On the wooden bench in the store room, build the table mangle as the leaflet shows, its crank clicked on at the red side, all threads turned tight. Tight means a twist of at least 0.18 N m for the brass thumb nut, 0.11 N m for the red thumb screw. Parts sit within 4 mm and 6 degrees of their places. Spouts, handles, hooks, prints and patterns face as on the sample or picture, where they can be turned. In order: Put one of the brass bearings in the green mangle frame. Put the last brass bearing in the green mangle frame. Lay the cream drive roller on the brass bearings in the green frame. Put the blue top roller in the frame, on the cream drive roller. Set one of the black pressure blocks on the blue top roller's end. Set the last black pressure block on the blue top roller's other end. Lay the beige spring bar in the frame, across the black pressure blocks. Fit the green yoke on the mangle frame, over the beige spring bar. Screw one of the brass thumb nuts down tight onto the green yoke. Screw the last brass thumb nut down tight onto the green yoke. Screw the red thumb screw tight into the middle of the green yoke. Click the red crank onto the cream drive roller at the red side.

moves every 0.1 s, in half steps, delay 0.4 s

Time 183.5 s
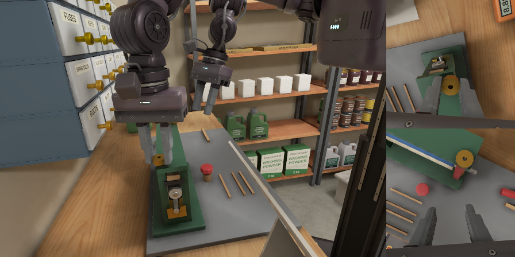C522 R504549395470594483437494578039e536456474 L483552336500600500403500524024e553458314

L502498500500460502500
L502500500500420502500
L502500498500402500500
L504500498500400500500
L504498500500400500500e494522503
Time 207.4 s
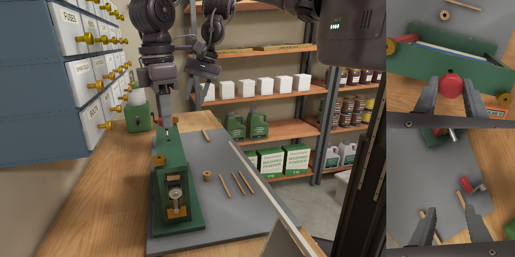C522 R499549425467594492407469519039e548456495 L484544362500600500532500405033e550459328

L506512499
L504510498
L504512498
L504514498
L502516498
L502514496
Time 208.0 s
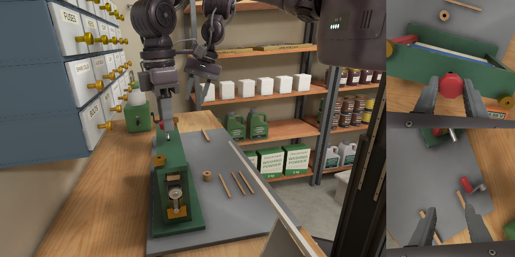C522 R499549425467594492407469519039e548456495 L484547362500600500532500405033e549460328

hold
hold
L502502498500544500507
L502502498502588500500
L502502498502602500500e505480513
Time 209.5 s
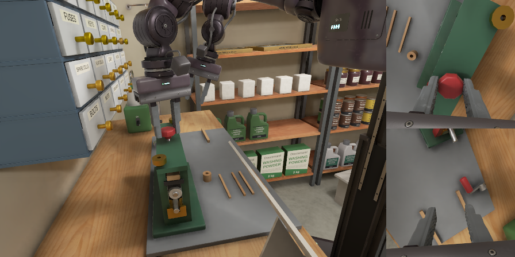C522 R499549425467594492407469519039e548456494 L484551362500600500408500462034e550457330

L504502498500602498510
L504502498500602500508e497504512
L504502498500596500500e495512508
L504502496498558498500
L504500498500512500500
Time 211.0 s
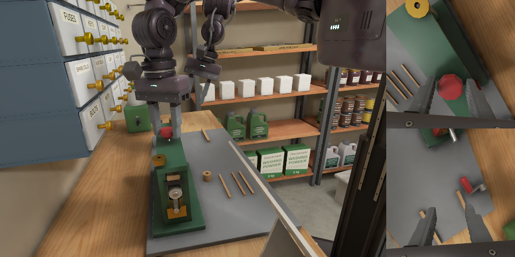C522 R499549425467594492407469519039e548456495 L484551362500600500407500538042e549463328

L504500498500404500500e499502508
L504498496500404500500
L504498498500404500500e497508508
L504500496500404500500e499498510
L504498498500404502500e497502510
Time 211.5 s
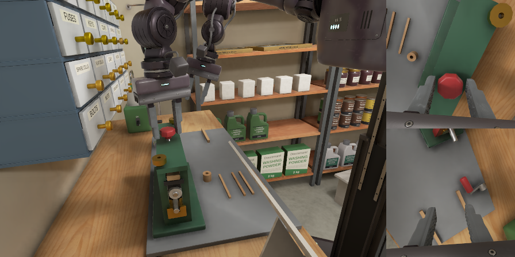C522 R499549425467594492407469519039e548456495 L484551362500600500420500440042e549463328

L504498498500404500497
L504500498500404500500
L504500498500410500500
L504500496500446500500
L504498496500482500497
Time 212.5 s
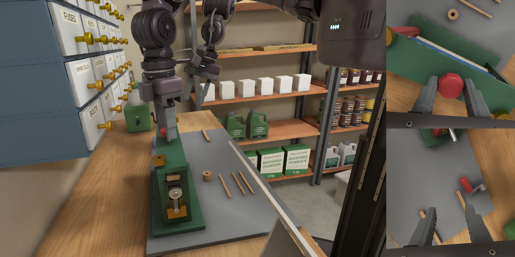C522 R499549425467594492407469519039e548456495 L484551362501600500551500414036e548467327

hold
L504500498502542498500e501488512
L504498498502584498500
L504498498500596500500
L504498498500596502500
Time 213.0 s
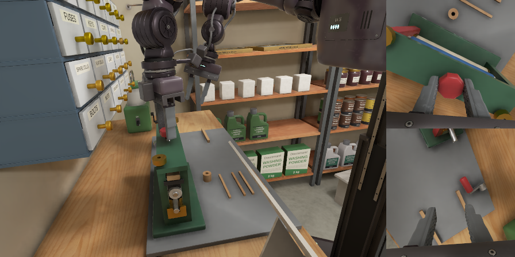C522 R499549425467594492407469519039e548456495 L484551362500600500551500414034e548467326

L504498496500596500500
L504498496500596500500e502480516
L504498496500596500500
L504498496500596500500
L504498496500596500500
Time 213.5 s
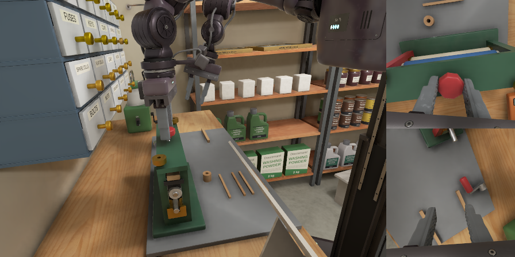C522 R499549425467594492407469519039e548456495 L484551362500600500484500401034e549463328

L504498496500596500500e499502508
L504498496500596500500e496514504
L505498494500596500500
L503498494500596500500e497504510
L503498494500596500500e495510510
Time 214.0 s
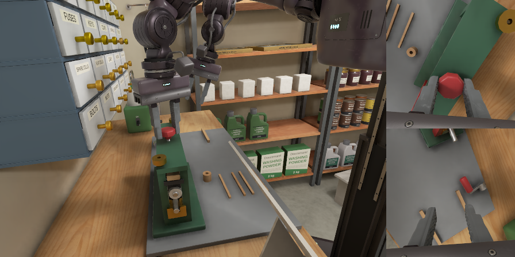C522 R499549425467594492407469519039e548456495 L484551362500600500411500454034e550456330

L502498496500596500500e495512508
L502498496500596500508
L502498496500596500500e497502512
L502498496498590500500e495512510
L502498496500556500500
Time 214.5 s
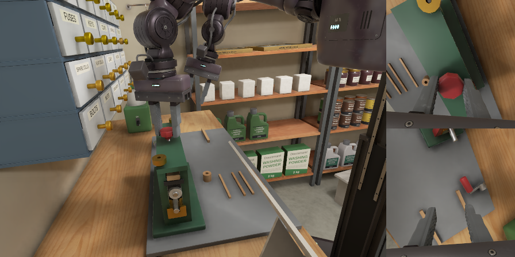C522 R499549425467594492407469519039e548456495 L485551362500600500410500544034e550457329

L502498496500510500500
L502498498500460500500
L504498500500422500500
L504500498498406500500e496522500
L504500498498404500500
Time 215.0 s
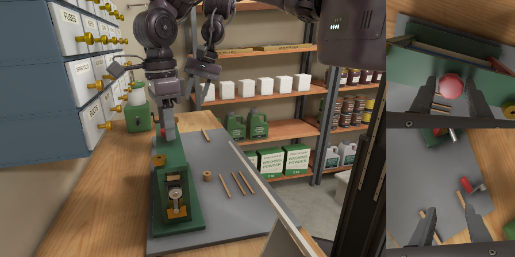C522 R499549425467594492407469519039e548456494 L485551362500600500468500595042e550458329

L504498498500404500500
L504498498500404502500e498510502
L504500496500404500500
L504498498500404500500e497506512
L504500498500404500500e499502508
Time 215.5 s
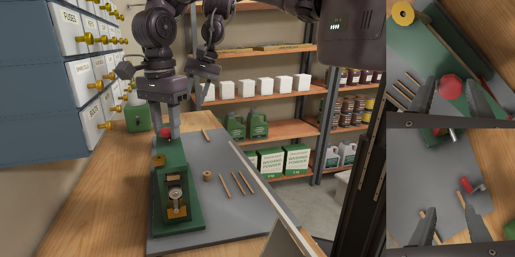C522 R499549425467594492407469519039e548456495 L484551362500600500416500554042e549462328

L504498498500404500500e499502508
L506500499500404500500e499502508
L504498498500404500500e500504504
L504498496500404500500e497506508
L504500496500404500500e499502506
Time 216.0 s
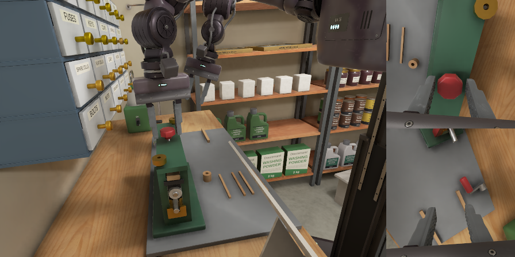C522 R499549425467594492407469519039e548456495 L484551362500600500410500456042e549463328

L504500498500404500500
L504498498500402500497e495518506
L504498498500404500500
L502498498500412502500
L504500496500444500497
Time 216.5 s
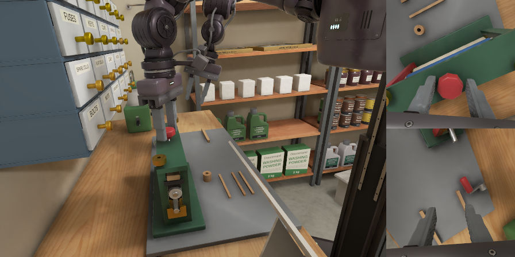C522 R499549425467594492407469519039e548456495 L484551362500600500481500402042e549464327

L506500499500480500497
L504498498500498500497
L504498498500502500497
hold
L504498498500500502497
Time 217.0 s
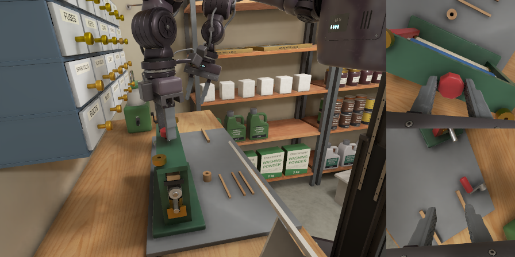C522 R499549425467594492407469519039e548456495 L484551362501600500551500414036e548467327

hold
hold
hold
hold
hold
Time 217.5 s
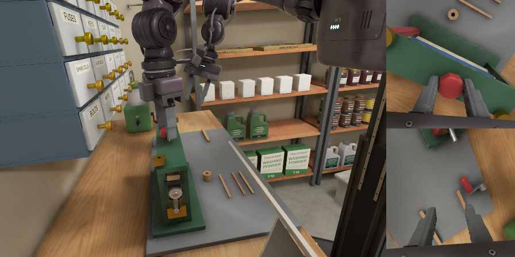C522 R499549425467594492407469519039e548456495 L484551362500600500551500414034e548467326

L504496498
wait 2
L506496499502542500500e499488512
L506496499500584500500
L506496499500596500500
L504496498500596500500
L504496498500596500500
L504496498500596500500e504476519
L504496496500596500500
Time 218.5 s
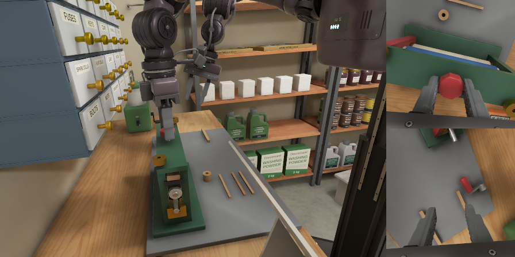C522 R499549425467594492407469519039e548456495 L484551362500600500521500402034e549464327

L504496496500596500500
L504496496500596500500e499496514
L504496496500596500500e497504510
L504496496500596500500e497504510
L504496496500596500500e497504510
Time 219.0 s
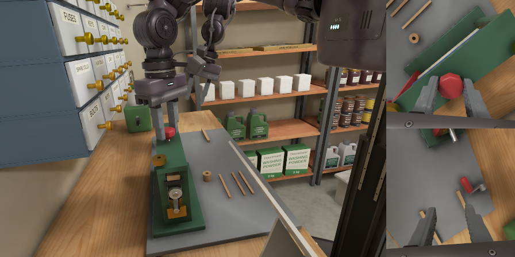C522 R499549425467594492407469519039e548456495 L484551362500600500434500425034e550458329

L504496496500596500500e497504510
L504496496500596500500e495508512
L504496496500596500500e497506508
L504494496500596500508e497504510
L504494496498598500500e497504512
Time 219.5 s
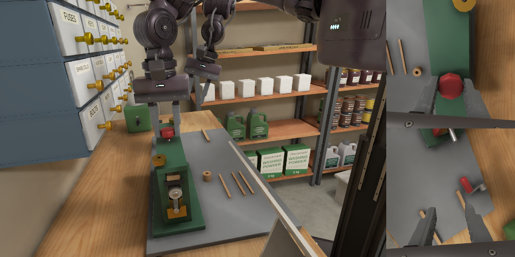C522 R499549425467594492407469519039e548456495 L484551362500600500401500517034e550457329

L504494496500590500500e497506508
L504494496500554500500
L504496498500512500500
L506502501500462500500
L504502500500422500500
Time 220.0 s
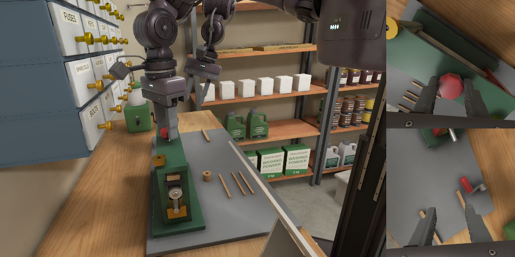C522 R499549425467594492407469519039e548456495 L485551362500600500447500585034e550457329

L502500498500406500500
L504500496500404500500
L504498496500404500500e494522503
L504498496500402500500e495512510
L504500498500402500500e497506512
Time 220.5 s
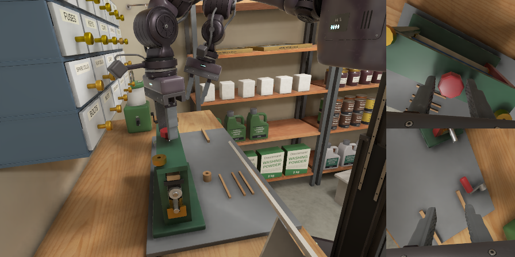C522 R499549425467594492407469519039e548456495 L484551362500600500441500581042e550459328

L504500500500404500500e497506512
L504498498500404500500e497504512
L504498498500404500500e499502508
L504498498500404500500e499502508
L504498496500404500500
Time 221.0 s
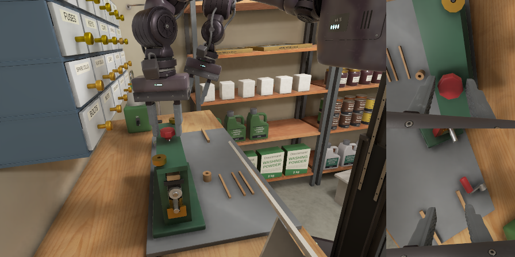C522 R499549425467594492407469519039e548456495 L484551362500600500400500491042e549463327

L504498496500404500500e497508506
L504500496500404500500e499498510
L504498498500404502500e497502510
L504500500500404500497
L504500498500404500500
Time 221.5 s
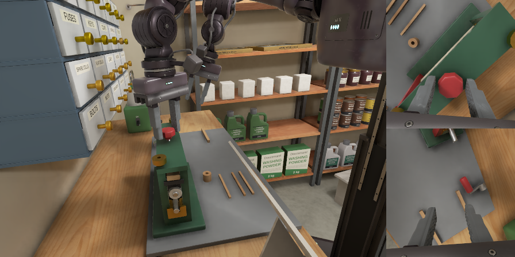C522 R499549425467594492407469519039e548456495 L484551362500600500439500420042e549463327

L504498496500410500500
L504498496500444500497
L506500499500482500500
L506500499500498500497
L504498498
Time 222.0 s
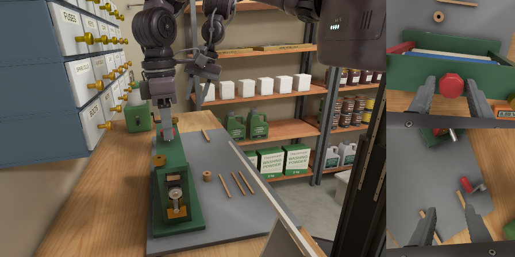C522 R499549425467594492407469519039e548456495 L484551362500600500528500404039e548465327

L504498498500500500497
hold
hold
L504498498502542500500e501488508
L504498498502584500500
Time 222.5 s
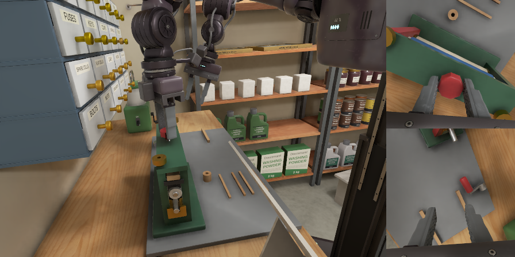C522 R499549425467594492407469519039e548456495 L484551362501600500551499414034e548467327

L504498498500596502500
L504498498500596502500
L504498498500596500500e502480516
L504498498500596500500
L504498498500596500500
L504498498500596500500
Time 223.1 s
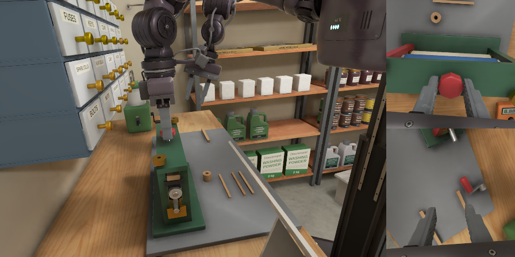C522 R499549425467594492407469519039e548456495 L484551362500600500503500400034e549464327

L504498496500596500500
L504498496500596500500e497502512
L504498496500596500500e495510508
L504498496500596500500e497506508
L504498498500596500500e497504510
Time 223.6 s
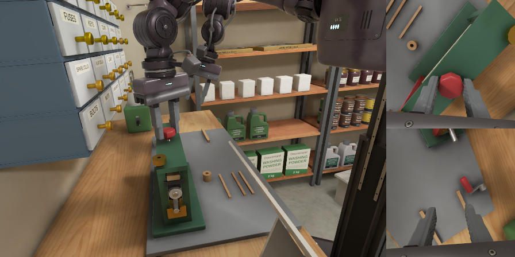C522 R499549425467594492407469519039e548456495 L484551362500600500422500438034e550458329

L504496498500596498500e497506510
L504496498500596500500e495510508
L504496498500596500508
L504496496500598500500e497502512
L504496496500590500500e495510508
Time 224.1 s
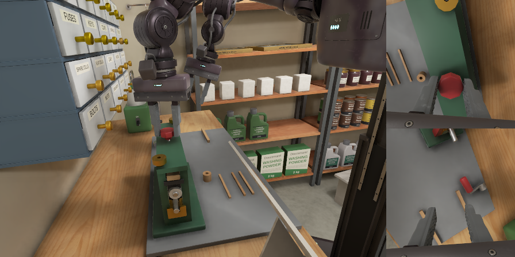C522 R499549425467594492407469519039e548456495 L484551362500600500403500526034e550457329

L504496496500554500500
L504496498500512500500
L504498498500462500500
L504502498500422500500
L504500496500406500500
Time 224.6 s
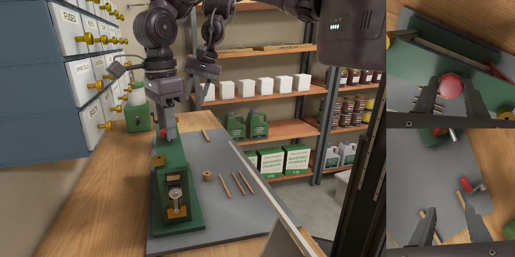C522 R499549425467594492407469519039e548456495 L484551362500600500466500594037e550457329

L504500498500402500500
L502500498500404500500e493522507
L504500498500404500500e497508508
L506498499500404500500
L506498497500404500500e497504508
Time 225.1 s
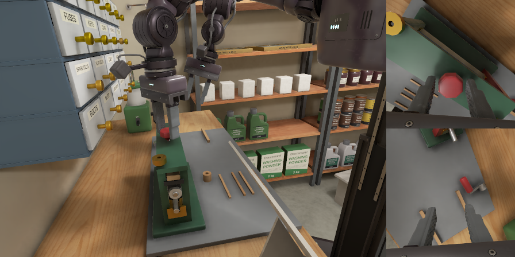C522 R499549425467594492407469519039e548456495 L485551362500600500427500569042e549461328

L504500496500404500500
L502498498500404500500e499502510
L504500498500404500500e499498512
L504496498500404500500e499500508
L504498498500404500500e497508508
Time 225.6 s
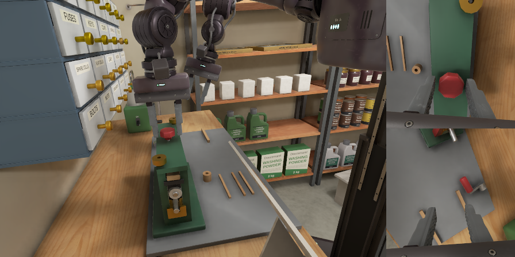C522 R499549425467594492407469519039e548456495 L485551362500600500402500482042e549463327

L504500496500404500500e497504510
L504500498500404500500
L504498498500402502497e495514506
L504498498500402500500
L504498498500412500500
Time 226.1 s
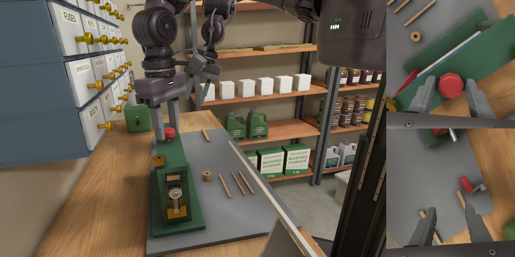C522 R499549425467594492407469519039e548456495 L484551362500600500455500411042e549463327

L504500496500446500500
L504500496500482500497
L504498498
L504498498500500500497
hold
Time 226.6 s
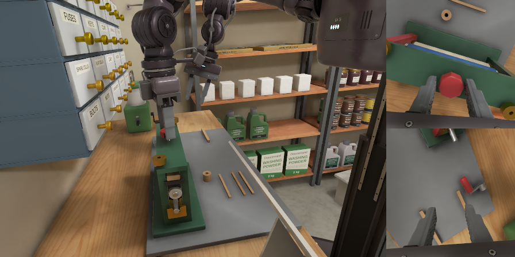C522 R499549425467594492407469519039e548456495 L484551362500600500543500410039e548466327

L504498498500500502497
hold
hold
L504498498500546500500
L504498498500592500500e501484514
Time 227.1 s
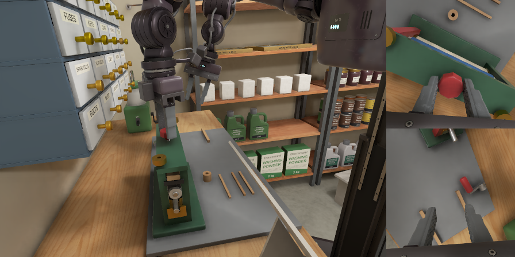C522 R499549425467594492407469519039e548456495 L484551362501600500551500414034e548467326

L504498498502606500500
L504498498500606500500
L504498498500606500500e502478518
L504498498500606498500
L504498498500606500500
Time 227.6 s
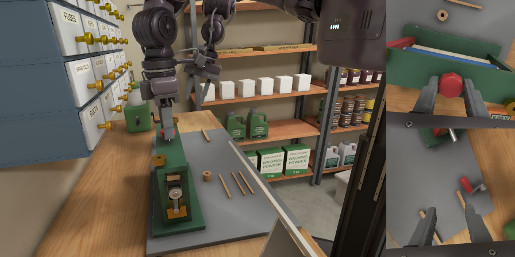C522 R499549425467594492407469519039e548456495 L484551362500600500508500400034e549463327

L504498496500606500500
L504498496500606500500e499500510
L504498496500606500500e497508506
L504498496500606500500e497506506
L504498498500606500500e497506508
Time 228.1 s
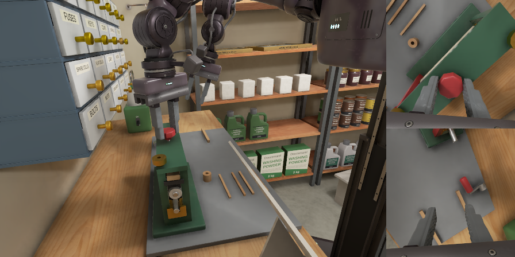C522 R499549425467594492407469519039e548456495 L484551362500600500419500441034e550457330

L504498498500606498500e497508508
L504498498500600498500e497508508
L504498496500562500500
hold
hold
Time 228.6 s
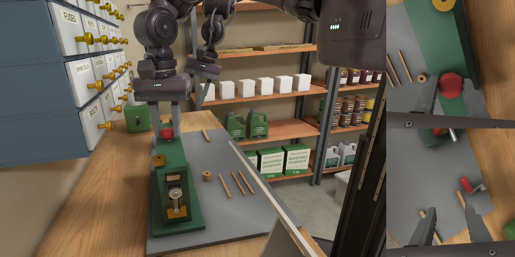C522 R499549425467594492407469519039e548456495 L484551362500600500408500539034e550457329

hold
hold
hold
L504498498500526500500e497508510
L504498498500554500508
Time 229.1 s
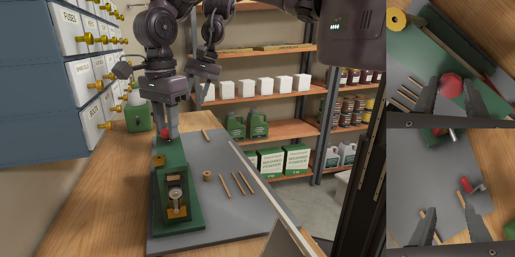C522 R499549425467594492407469519039e548456495 L484551362500600500429500570034e550457329

L504498498500562500500e497502512
L504498498500556500500e495510508
L504498496500534500500
L504498496500504500500
L504498498500460500500
L504500498500422500500
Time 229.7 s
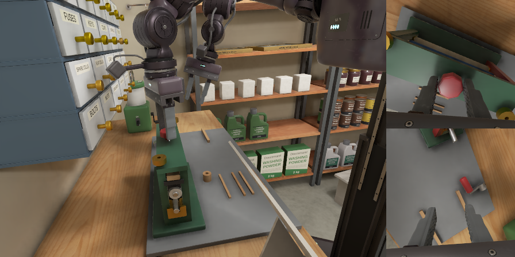C522 R499549425467594492407469519039e548456495 L484551362500600500460500591041e550457330

L502498498500406500500
L504498498500404500500e494522503
L504500498500404500500
L504500498500404500500e495514506
L504498496500404500500e497504508
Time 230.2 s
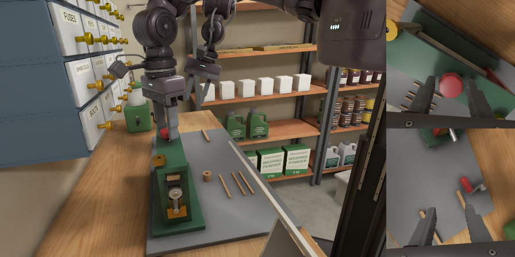C522 R499549425467594492407469519039e548456495 L485551362500600500434500575042e550459328

L504498498500404500500e499500510
L504500498500404500500e497506512
L504498498500404500500e497506508
L504498498500402500500e497504510
L504500496500402500500
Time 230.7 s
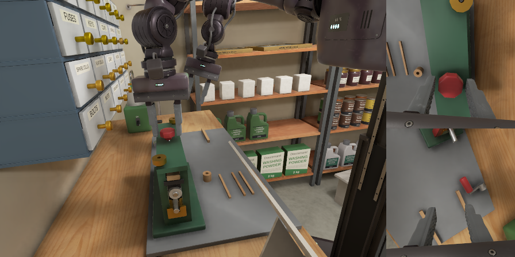C522 R499549425467594492407469519039e548456495 L484551362500600500400500492042e549463327

L504498496500404500500e497506508
L504498498500404500500e499498510
L504498500500404502500e497502510
L504500498500404500497
L504500496500404500500
